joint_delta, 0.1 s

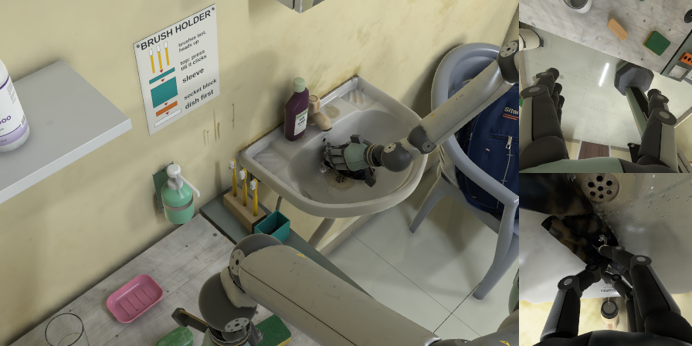R joints 70 52 -121 96 12 -52 19, 649 -345 40, 81 -19 -55, 23 97 0, 0, tips 0 -5 144, 23 1 145, 0 12 149, -23 -2 146. L joints -18 133 9 109 -62 33 -142, 460 446 339, 0 0 -100, 0 -100 0, 126, tips 0 76 145, 23 -74 147, 0 -74 147, -23 -74 147. Torso joints 857. Base. Camera 233 755 1259, 34 -57 -75, -85 -53 1

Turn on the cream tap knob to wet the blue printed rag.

R498489495497521489490500t500503499i500500500m500490496r500500500 B500500500
